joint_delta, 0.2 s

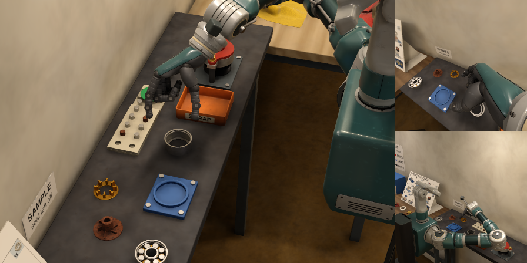R joints 101 57 -84 129 -95 53 -102, 439 2 157, -16 56 -81, 97 23 -3, 53, tips 15 1 124, 15 93 125, 6 43 74, -10 40 66, -22 39 59. Torso joints 602. Camera 81 957 1025, 22 -71 -67, -95 -31 1

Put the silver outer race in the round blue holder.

R465548471504474482413500t500500500i500500500m500500500r500500500l500500500
